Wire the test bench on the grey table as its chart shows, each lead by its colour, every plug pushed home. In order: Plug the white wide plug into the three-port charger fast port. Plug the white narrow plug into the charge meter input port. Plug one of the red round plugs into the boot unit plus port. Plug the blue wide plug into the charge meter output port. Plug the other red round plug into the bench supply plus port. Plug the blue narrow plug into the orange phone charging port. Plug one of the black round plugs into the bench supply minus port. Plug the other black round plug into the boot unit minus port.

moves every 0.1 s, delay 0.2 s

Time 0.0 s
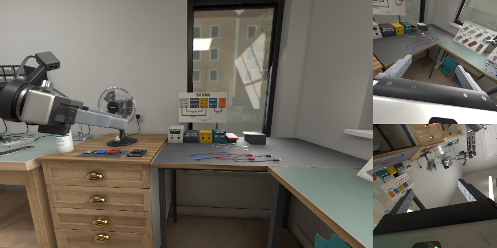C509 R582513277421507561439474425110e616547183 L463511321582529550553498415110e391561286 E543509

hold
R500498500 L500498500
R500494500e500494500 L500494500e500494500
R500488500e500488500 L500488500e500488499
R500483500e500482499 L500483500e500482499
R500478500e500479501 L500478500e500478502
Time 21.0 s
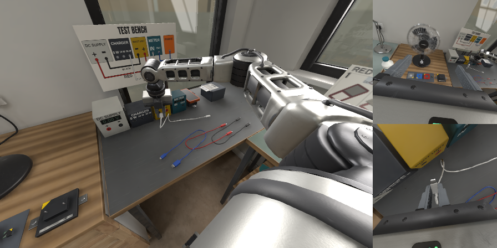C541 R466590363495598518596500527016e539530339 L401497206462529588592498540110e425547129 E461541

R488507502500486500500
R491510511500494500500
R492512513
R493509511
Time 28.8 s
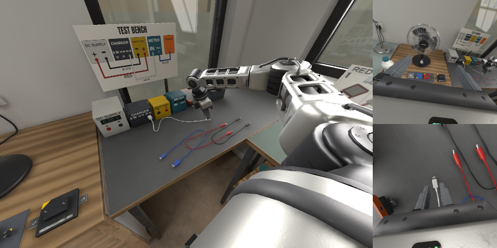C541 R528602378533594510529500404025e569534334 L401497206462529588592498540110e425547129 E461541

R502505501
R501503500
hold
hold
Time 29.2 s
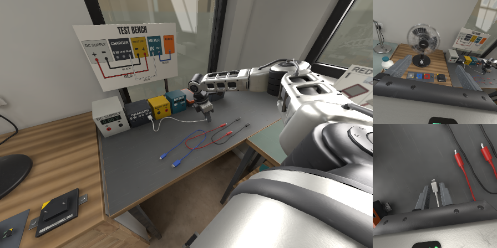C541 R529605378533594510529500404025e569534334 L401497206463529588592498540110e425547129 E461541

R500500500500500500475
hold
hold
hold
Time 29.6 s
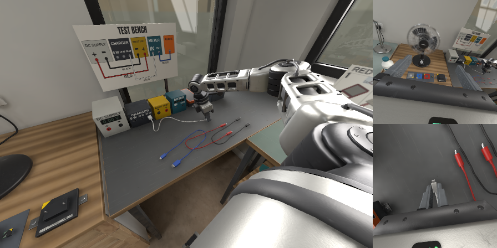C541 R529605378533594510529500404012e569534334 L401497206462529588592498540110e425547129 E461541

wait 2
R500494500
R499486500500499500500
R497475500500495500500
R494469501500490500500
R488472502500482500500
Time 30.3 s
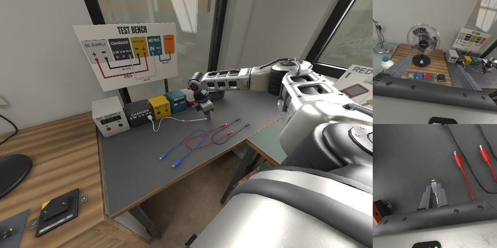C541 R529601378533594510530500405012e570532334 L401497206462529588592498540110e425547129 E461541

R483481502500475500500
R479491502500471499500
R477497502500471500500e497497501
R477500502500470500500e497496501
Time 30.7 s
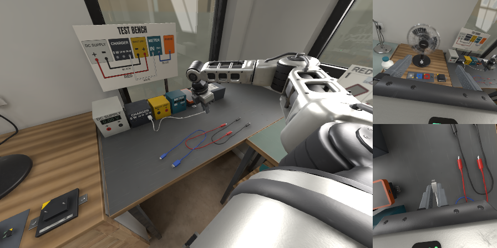C541 R523591379528594520557500418012e570530334 L401497206462529588592498540110e425547129 E461541

R477500502500470500500
R477500501500470500500
R477500501500470500500
R477500501500470500500
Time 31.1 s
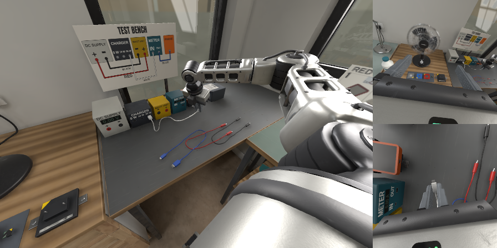C541 R513590380518594530587500450012e569529334 L401497206462529588592498540110e425547129 E461541

R477500501500470500500
R477500500500470500500
R476500500500470501500e497499501
R476501500500470501500e497498501
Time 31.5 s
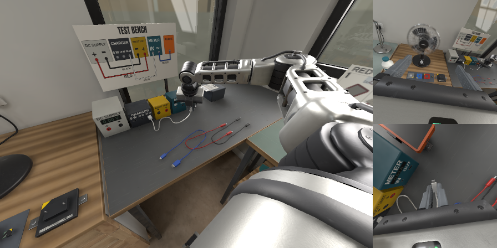C541 R503590380503594535600499493012e568530335 L401497206462529588592498540110e425547129 E461541

R477502502500471500500e494498502
R480506506500474500500
R483509511501478500500
R487511512501486500500
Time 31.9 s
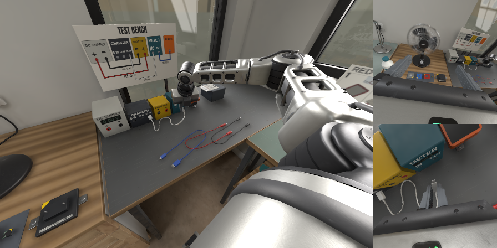C541 R493591380488594533593500536012e565529336 L401497206462529588592498540110e425547129 E461541

R492509511500493500500
R496505507
hold
hold
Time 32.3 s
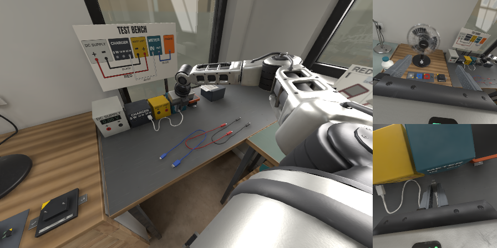C541 R488595385482594530585500552012e562531337 L401497206462529588592498540110e425547129 E461541

R500500500
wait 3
R500500501
R500500502
R500500504
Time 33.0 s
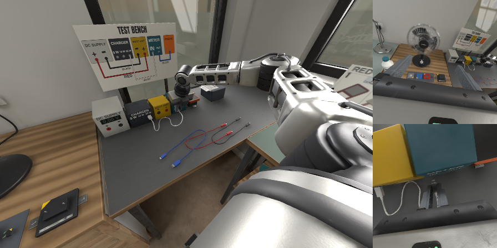C541 R488595386482594530585500552012e561531337 L401497206462529588592498540110e425547129 E461541

R500500506
R499500506
R498500505
R497500505
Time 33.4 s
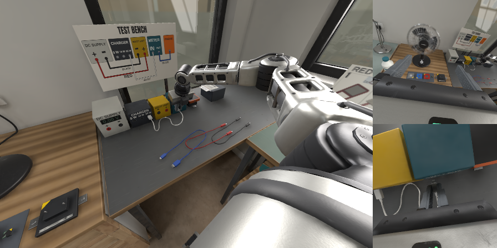C541 R488595388482594530585500552012e560531337 L401497206462529588592498540110e425547129 E461541

R497500506
R496499508
R495499509
R495499509
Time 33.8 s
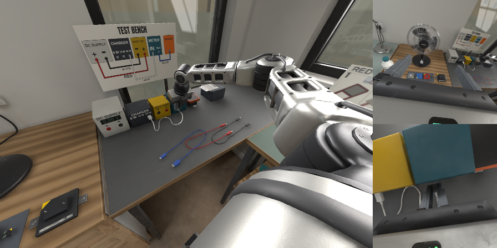C541 R487595389483594529585500552012e558532338 L401497206462529588592498540110e425547129 E461541

R495500508
R497499505
R498499504
R499499501
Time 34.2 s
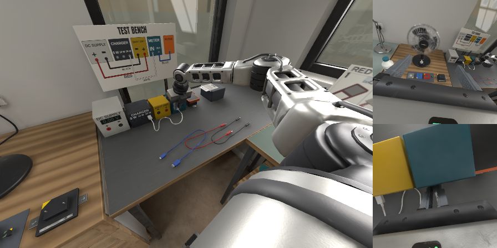C541 R486595390483594529585500552012e557532338 L401497206462529588592498540110e425547129 E461541

R500499499
R500499499
R500499499
hold
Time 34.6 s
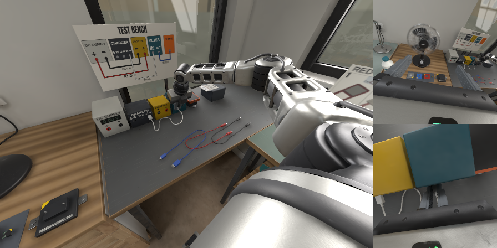C541 R487595390482594530585500552012e558532338 L401497206462529588592498540110e425547129 E461541

hold
R500499499500500500513
hold
hold
hold
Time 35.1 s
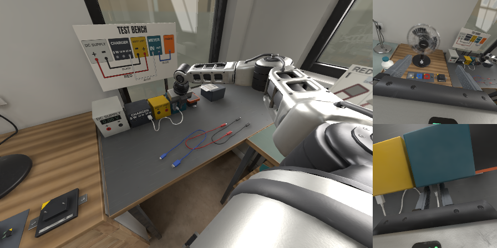C541 R487595390482594530585500552025e558532338 L401497206462529588592498540110e425547129 E461541

R501498499
R502493498
R504485495500501500500
R507477492500502500500
R512478489500507500497
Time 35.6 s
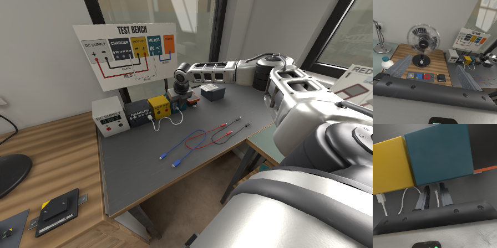C541 R487593389482594530585500552025e560531337 L401497206462529588592498540110e425547129 E461541

R520487488500515500500
R528496488500523500500e519494493
R534500486499527500500
R537501484499529500500
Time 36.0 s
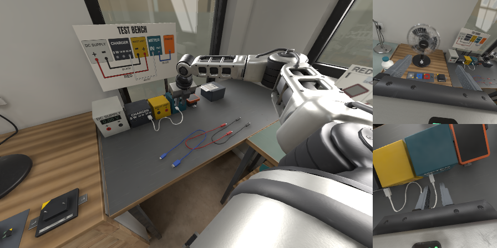C541 R494586384487593533593500538025e567528335 L401497206462529588592498540110e425547129 E461541

R538502483499529500500
R538502483499529500500
R538502483499530500500
R538502482499530500500
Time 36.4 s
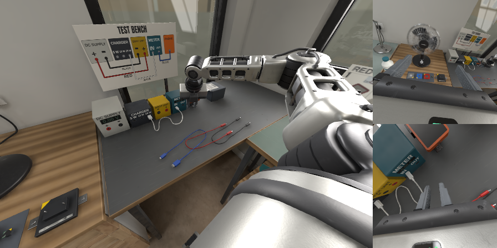C541 R510586378501594535600500496022e577528330 L401497206462529588592498540110e425547129 E461541

R537502482499530500500
R537502482499529500500
R537502482499529500500
R535505484499529500500
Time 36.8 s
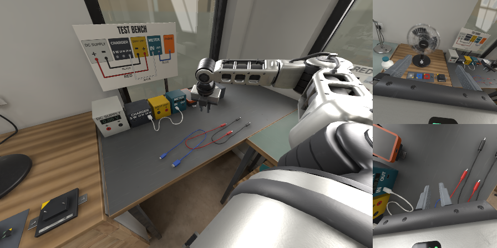C541 R528587369517594529586501449022e585530325 L401497206463529588592498540110e425547129 E461541

R529510488500529500500
R522515493500524500500
R514519499499517500500
R508518502499510500500
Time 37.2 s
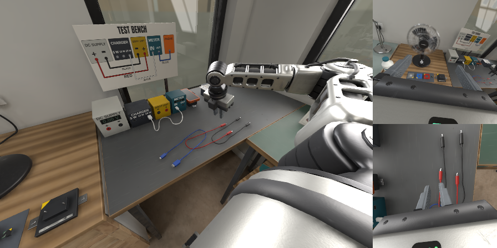C541 R540590364526594521562501421022e591532321 L401497206463529588592498540110e425547129 E461541

R504512502
R502505501
hold
hold
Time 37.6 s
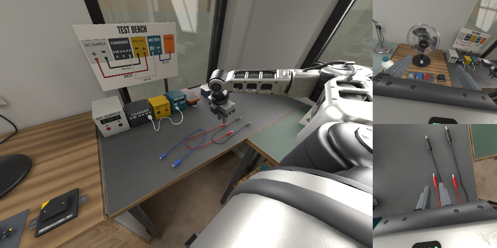C541 R543596364528594517551500414022e590532321 L401497206462529588592498540110e425547129 E461541

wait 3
R500502500
R501505501
R503510502
R504513503500500499500
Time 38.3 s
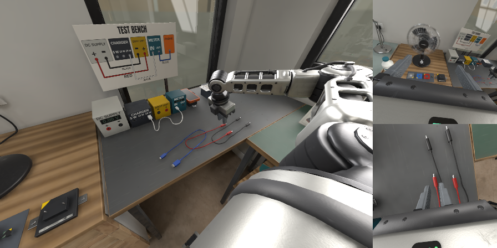C541 R543597364528595517552500414022e590533321 L401497206462529588592498540110e425547129 E461541

R504515504
R503515504
R502511502e500499501
R502506501e500498501
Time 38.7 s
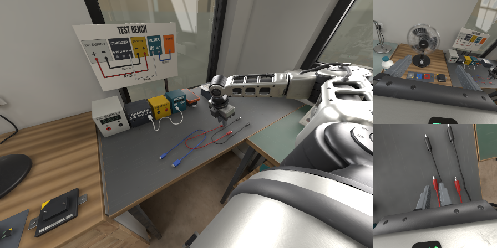C541 R545602366529594517552500414022e590533322 L401497206462529588592498540110e425547129 E461541

Re500498500
hold
hold
R501502501501500500478
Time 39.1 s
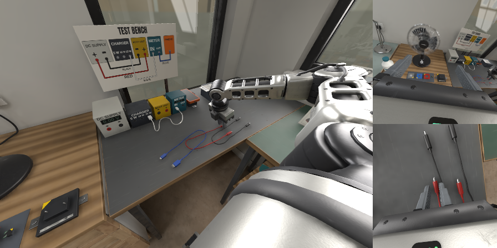C541 R545605366529594517552500414022e589533322 L401498206462529588592498540110e425548129 E461541

hold
hold
hold
hold
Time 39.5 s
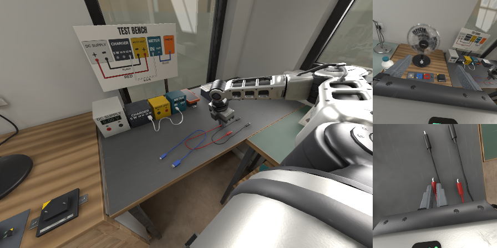C541 R545605366529594517552500414010e589533322 L401498206462529588592498540110e425548129 E461541

hold
R500497501
R499489501
R495477501500496500500
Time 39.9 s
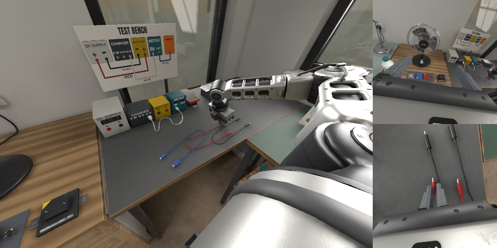C541 R545604366529594517552500414010e590533322 L401498206462529588592498540110e425548129 E461541

R487468501499490500500
R474471502499482500500
R463480504499475500500
R457490505500472500500
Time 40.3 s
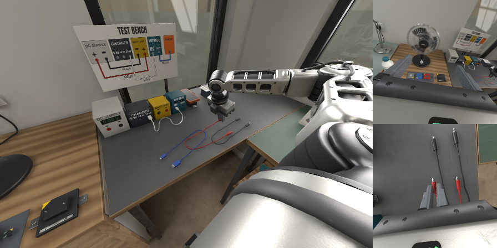C541 R539593367526594521564500423010e589532323 L401498206462529588592498540110e425548129 E461541

R454497504500471501500e478494514
R453501503499470501500e476495515
R452500504499470501500e476495514
R452500503499470500500
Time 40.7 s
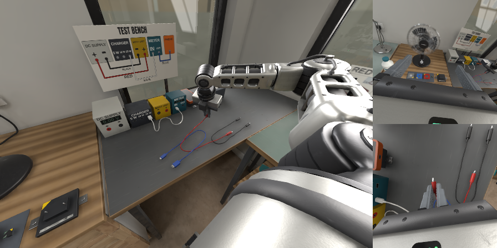C541 R520591369514595529590500457010e580530329 L401498206462529588592498540110e425548129 E461541

R453500503500470500500
R453501503500471501500
R453500503499471501500
R454501503499470500500
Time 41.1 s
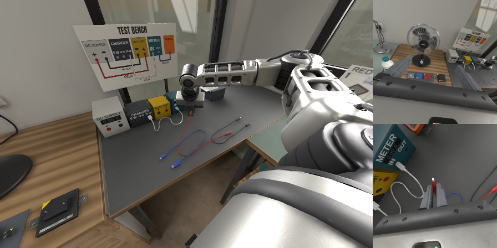C541 R500591370501595531600499499010e568529334 L401498206462529588592498540110e425548129 E461541

R457502504499470500500e472499508
R464506508500474500500e475499506
R473509512500478500500
R483511513500486500500
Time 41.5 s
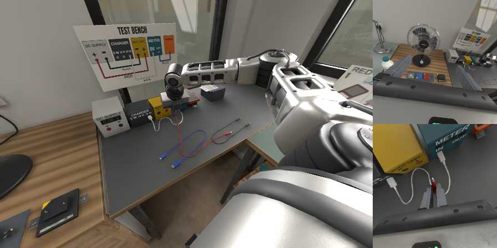C541 R481592372489595528591499541010e556529338 L401498206462529588592498540110e425548129 E461541

R491509511500494501500
R496505506
hold
R500500501
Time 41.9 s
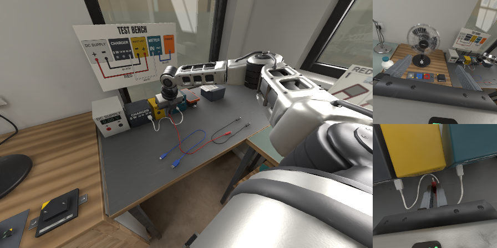C541 R476596376485595525585500552010e552530339 L401497206462529588592498540110e425547129 E461541

hold
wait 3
R500500501
R501500503501500500500
R501499505
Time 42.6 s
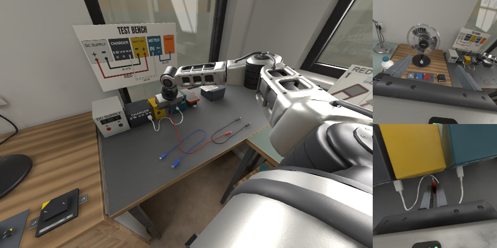C541 R476596377485595526585500552010e552531339 L401497206462529588592498540110e425547129 E461541

R502499506501500501500
R500499506
R499500505
R497500505
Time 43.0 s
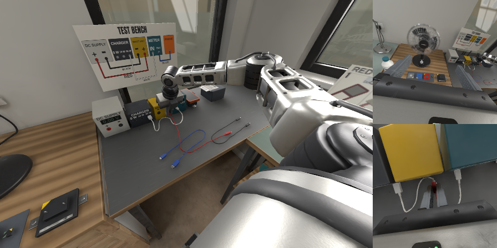C541 R477595379484595527585500552010e552531339 L401497206462529588592498540110e425547129 E461541

R496500507
R495500508
R495500509501500500500
R495500509
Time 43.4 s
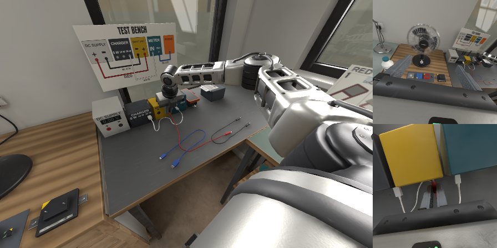C541 R476595381484595526585500552010e549531339 L401497206462529588592498540110e425547129 E461541

R495500508
R497500506
R498500503
R500500501
